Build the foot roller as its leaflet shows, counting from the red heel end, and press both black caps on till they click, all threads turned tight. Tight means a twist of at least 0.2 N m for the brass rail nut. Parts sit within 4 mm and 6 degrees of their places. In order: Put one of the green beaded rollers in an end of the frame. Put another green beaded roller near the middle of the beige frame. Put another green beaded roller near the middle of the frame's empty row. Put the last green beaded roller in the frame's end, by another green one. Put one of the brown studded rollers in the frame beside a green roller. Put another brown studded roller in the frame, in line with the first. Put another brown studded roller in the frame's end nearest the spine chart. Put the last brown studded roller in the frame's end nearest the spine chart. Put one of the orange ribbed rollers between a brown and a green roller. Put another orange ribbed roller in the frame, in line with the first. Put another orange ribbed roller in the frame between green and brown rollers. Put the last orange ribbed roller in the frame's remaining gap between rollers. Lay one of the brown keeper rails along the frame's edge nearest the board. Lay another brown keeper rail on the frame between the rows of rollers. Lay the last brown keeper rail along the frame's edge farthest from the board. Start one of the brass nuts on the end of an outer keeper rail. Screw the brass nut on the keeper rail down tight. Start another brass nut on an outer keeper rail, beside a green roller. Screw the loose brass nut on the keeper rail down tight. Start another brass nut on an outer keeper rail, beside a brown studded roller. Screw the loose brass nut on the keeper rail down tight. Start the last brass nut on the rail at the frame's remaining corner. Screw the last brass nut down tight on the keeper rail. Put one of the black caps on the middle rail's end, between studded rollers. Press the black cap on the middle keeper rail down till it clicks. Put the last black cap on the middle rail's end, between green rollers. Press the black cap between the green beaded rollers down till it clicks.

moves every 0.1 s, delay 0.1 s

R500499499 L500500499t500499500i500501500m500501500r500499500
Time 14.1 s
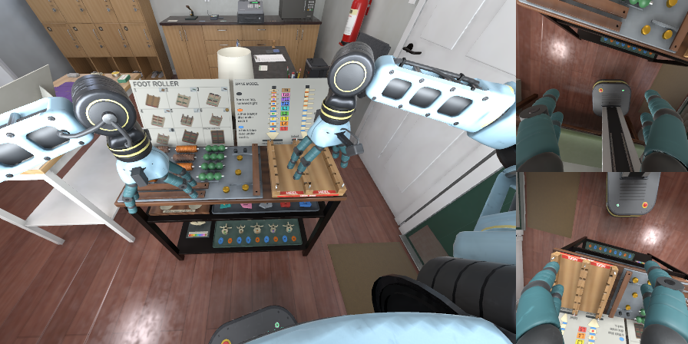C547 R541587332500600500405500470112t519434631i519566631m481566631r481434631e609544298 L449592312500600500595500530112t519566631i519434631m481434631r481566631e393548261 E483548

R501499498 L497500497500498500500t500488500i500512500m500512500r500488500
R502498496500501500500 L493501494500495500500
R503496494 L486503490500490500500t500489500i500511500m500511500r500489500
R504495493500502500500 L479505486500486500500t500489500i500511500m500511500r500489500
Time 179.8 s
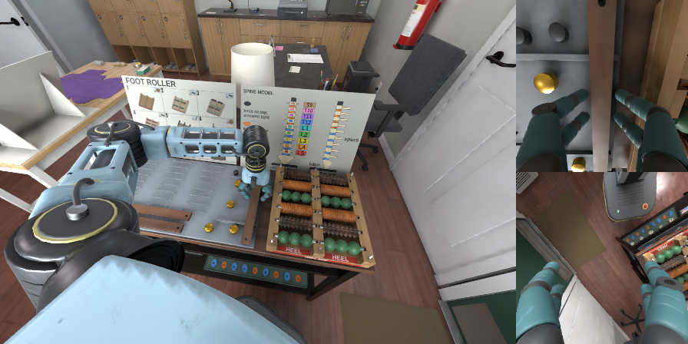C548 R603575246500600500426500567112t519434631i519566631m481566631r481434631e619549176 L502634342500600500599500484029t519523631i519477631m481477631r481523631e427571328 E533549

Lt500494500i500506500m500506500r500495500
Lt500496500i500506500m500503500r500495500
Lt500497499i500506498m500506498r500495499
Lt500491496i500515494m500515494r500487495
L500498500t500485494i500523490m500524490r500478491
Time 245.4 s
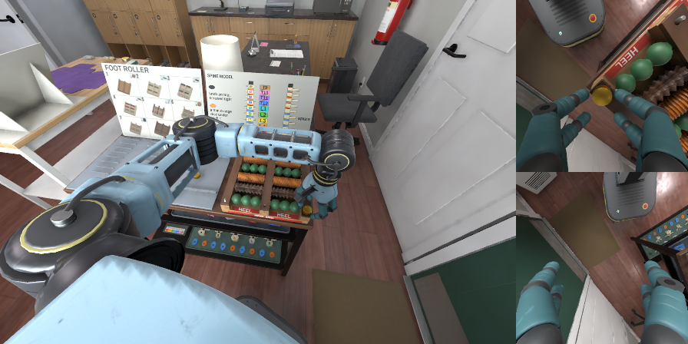C548 R603575246500600500426500567112t519434631i519566631m481566631r481434631e618549176 L543622322499600501434499575033t519524631i519475631m481476631r481525631e468571333 E533549

hold
hold
L499499500500499499500
hold
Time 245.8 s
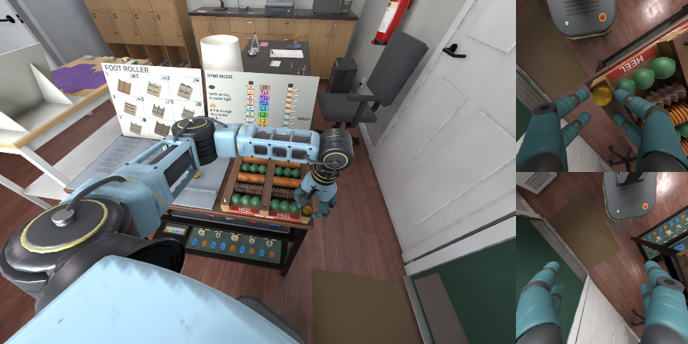C548 R603575246500600500426500567112t519434631i519566631m481566631r481434631e618549176 L543623322499600500425499567033t519524631i519475631m481476631r481525631e467572333 E533549

hold
L499500499500500500500
Lt500494500i500505500m500504500r500496500
hold
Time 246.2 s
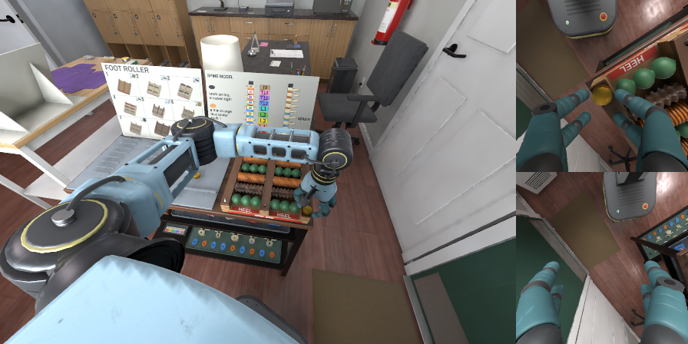C548 R603575246500600500426500567112t519434631i519566631m481566631r481434631e618549176 L543623322500600500425500566031t519523631i519476631m481477631r481524631e467572333 E533549

Lt500494500i500505500m500504500r500496500
L498499500t500499499i500505500m500504500r500496500
Li500502500m500504500r500496500
L499499500500501500500i500500499m500504500r500496500
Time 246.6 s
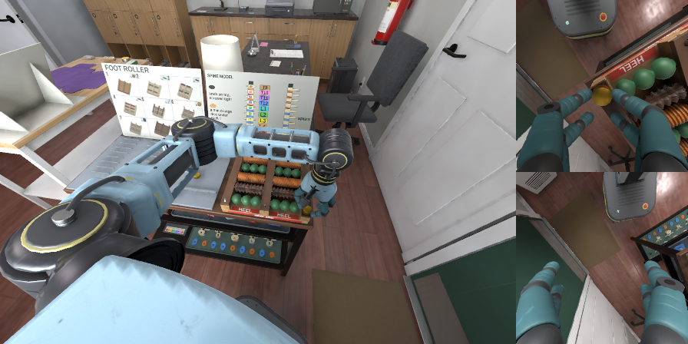C548 R603575246500600500426500567112t519434631i519566631m481566631r481434631e618549177 L543622322500600500425500566024t519520631i519479632m481482631r481519631e467572333 E533549

L500499499500508500500t500495498i500509497m500506498r500494498
L501500497500520500500t500483494i500526489m500522490r500478490
L503500495500536500500t500474488i500539478m500534479r500466480
L503499492500553500500t500474487i500540476m500530480r500470481
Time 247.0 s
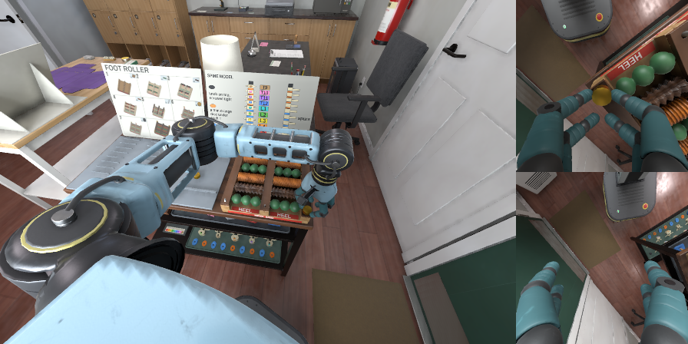C548 R603575246500600500426500567112t519434631i519566631m481566631r481434631e618549176 L543623321499600500440499580020t519518630i519482631m481495626r481506626e468571333 E533549

L503499490500564500500t499480491i500532484m500516491r500484491
L502498489500571500500t499480491i500531483
L500498488500573500500t499478490i500532482m500517489r500483489
L498498488500573500500m500518489
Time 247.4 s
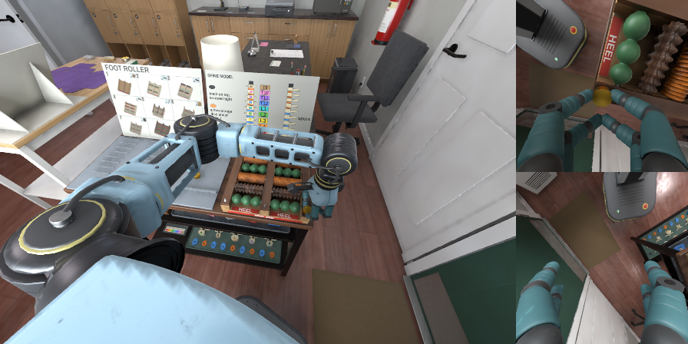C548 R603575246500600500426500567112t519434631i519566631m481566631r481434631e618549176 L544623318500600501524499597019t519518630i519483631m481495626r481506626e469570333 E533549

L495498488499573500500t500479491i500531483m500517490r500484490
L493498489499574500500t500480491i500531484m500516491r500484491
L491498490499574500500
L489498492500574500500i500530485m500515492r500485492
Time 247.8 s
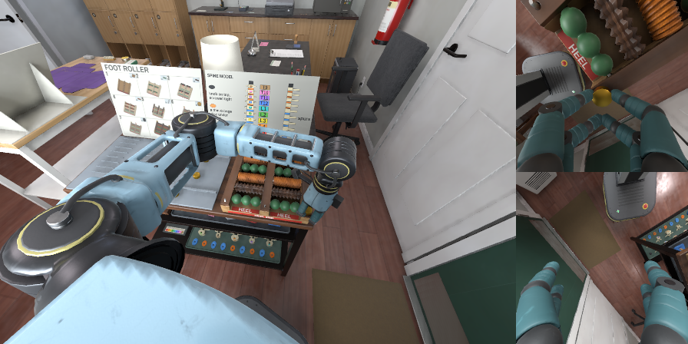C548 R603575246500600500426500567112t519434631i519566631m481566631r481434631e618549176 L542623315500600500589500546019t519518630i519483631m481495626r481506626e468568334 E533549

L488498494500574500500t499481492i500529485r500486492
L487499496500574500500m500514492
L487498499499573500500i500528485
L487498501499573500500
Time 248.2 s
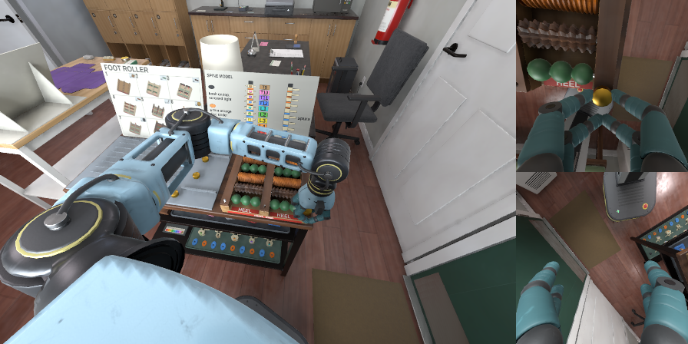C548 R602575245500600500426500567112t519434631i519566631m481566631r481434631e618549176 L538623315500600500593500462019t519518630i519482631m481495626r481506626e464566334 E533549

L488499503499573500500t499482493i500528486m500513492r500487493e490492502
L489499505500574500500
L491499508500574500500
L493499509500574500500
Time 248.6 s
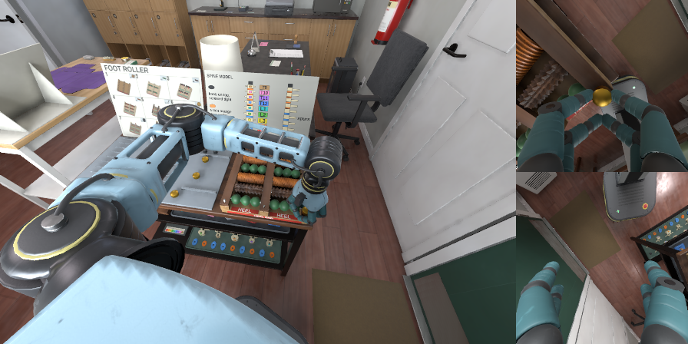C548 R602576245500600500426500567112t519434631i519566631m481566631r481434631e618549176 L536623317500600500542500409019t519518630i519482631m481495626r481506626e461564335 E533549

L495499510500574500500
L498499511500574500500
L500499511499573500500
L502499510499573500500
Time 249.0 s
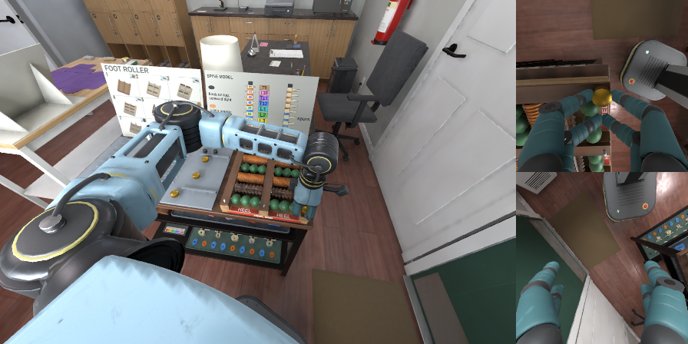C548 R602576246500600500426500567112t519434631i519566631m481566631r481434631e618549176 L536623321500600499449499414019t519518630i519482631m481495626r481506626e460563336 E533549

L503499508500567500500
L504499507500556500500
L503499505500541500500
L501499503500525500500t500483493m500512493
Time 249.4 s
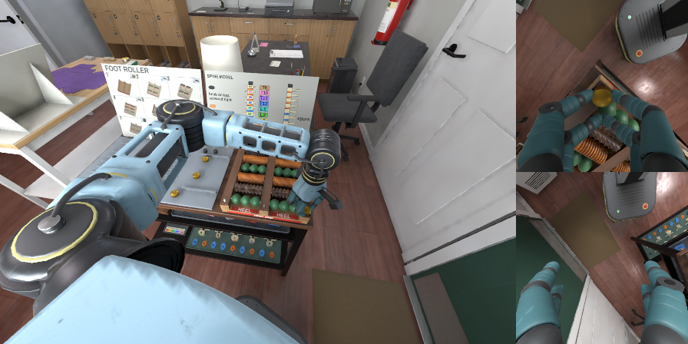C548 R602576246500600500426500567112t519434631i519566631m481566631r481434631e618549177 L538623323499600499410499456019t519518630i519482631m481495626r481506626e462563336 E533549

L499499503500513500500i500527486r500488493
L498499502500506500500
hold
hold
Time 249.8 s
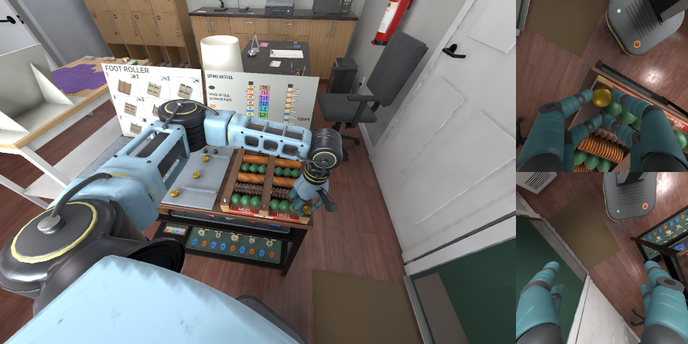C548 R603576246500600500426500567112t519434631i519566631m481566631r481434631e618549177 L538623323500600499405499468019t519518630i519482631m481495626r481506626e463563336 E533549

hold
Lt500487495i500522491m500510495r500490495
Lt500495498i500508497m500503498r500497498
Lt500501500i500499500m500499500r500501500
Lt500503500i500497500m500497500r500503500
L498499501501499500500t500505500i500496500m500495500r500505500
L498499501501497500500t500506501i500495500m500488503r500511503
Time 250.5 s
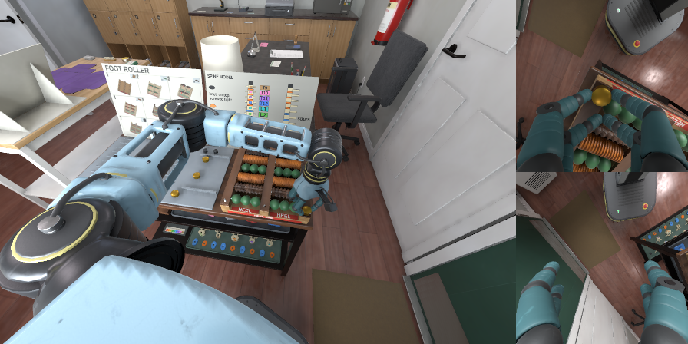C548 R603576246500600500426500567112t519434631i519566631m481566631r481434631e618549177 L538623323499600500405499467025t519520630i519479631m481493627r481508627e463562336 E533549

L497499499500486500500m500487504r500513504
L495499498500473500500t499501501i500499500m500488504r500511504
L493500495500455500500m500492502r500508502
L492500493500441500500m500495501e493499501
